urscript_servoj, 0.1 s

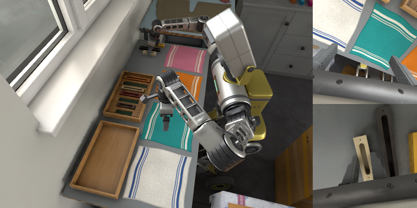R joints 111 82 -111 91 -93 76 21, 447 -505 23, 25 -6 -97, -21 -98 0, 24. L joints 140 45 -109 107 -52 98 -121, 358 187 225, 0 0 -100, 0 -100 0, 110. Torso joints 239. Base. Camera 393 681 931, 0 -62 -78, -100 0 0
servoj([1.9350, 1.4378, -1.9403, 1.5899, -1.6186, 1.3206, 0.3628]) # right
rq_move(200) # right
servoj([2.4522, 0.7923, -1.8985, 1.8691, -0.9064, 1.7128, -2.1192]) # left
rq_move(0) # left
set_torso([0.239])
set_base([0.000, 0.000, 0.0000])

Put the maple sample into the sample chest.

servoj([2.0176, 1.4326, -1.9745, 1.5857, -1.6042, 1.3672, 0.3575]) # right
rq_move(255) # right
servoj([2.4506, 0.7941, -1.8996, 1.8731, -0.9084, 1.7097, -2.1181]) # left
set_torso([0.241])
